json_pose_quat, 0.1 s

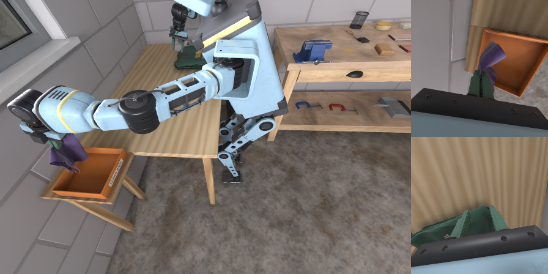R 408 -306 991, 26 0 -97, 97 0 26, 44. L 688 512 1011, 40 1 -92, -92 1 -40, 4. Base. Camera 49 820 1481, 14 -62 -77, -99 -12 -8
{"right": {"position": [0.408, -0.306, 0.991], "rotation": [0.091, 0.700, 0.702, 0.093], "gripper": 0.044}, "left": {"position": [0.688, 0.512, 1.011], "rotation": [0.149, -0.690, 0.694, -0.141], "gripper": 0.004}, "base": [0.000, 0.000, 0.000]}

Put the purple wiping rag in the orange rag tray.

{"left": {"position": [0.692, 0.513, 1.007], "rotation": [0.151, -0.690, 0.693, -0.145], "gripper": 0.000}}
